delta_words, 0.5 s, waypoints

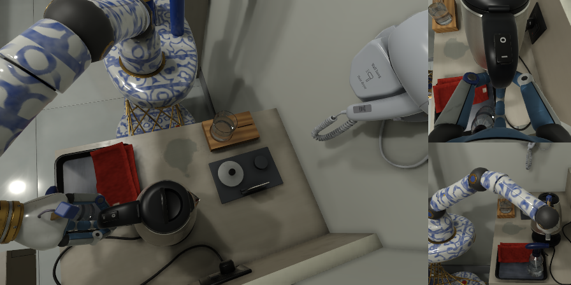R -135 496 23, 72 69 5, -23 31 -92, 15, tips 0 -6 146, 4 2 145, -30 19 144. Base. Camera 673, 13 92 37, 99 -14 0

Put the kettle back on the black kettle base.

R right 5 down 2 near 8 ccw 4 tipright 2 open 19t504533473i470472464m518484494 B500500500
